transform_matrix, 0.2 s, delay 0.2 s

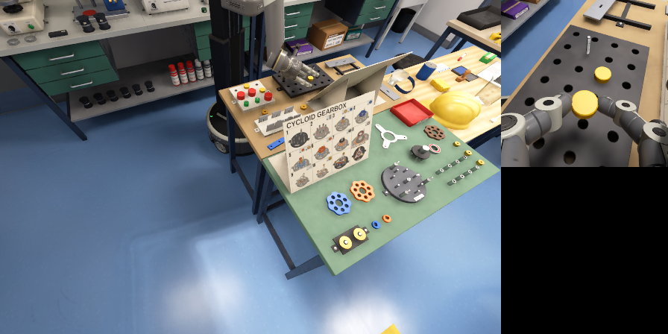R 473 -92 923, 10 81 -58, 99 -13 0, 25, tips 0 -25 175, 30 100 174, 0 23 177, -30 95 176. Base. Camera 852 -1098 1588, -29 45 -84, 81 59 4
matrix: 0.072 0.992 0.102 0.473 0.579 -0.125 0.806 -0.092 0.812 0.001 -0.583 0.923; gripper: 0.025; thumb: 0.000 -0.025 0.175; index: 0.030 0.100 0.174; middle: 0.000 0.023 0.177; ring: -0.030 0.095 0.176
base: 0.000 0.000 0.000

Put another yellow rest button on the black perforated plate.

matrix: 0.085 0.990 0.111 0.473 0.584 -0.140 0.800 -0.097 0.807 -0.003 -0.590 0.888; gripper: 0.010; thumb: 0.000 -0.007 0.169; index: 0.030 0.101 0.174; middle: 0.000 -0.006 0.164; ring: -0.030 0.095 0.177
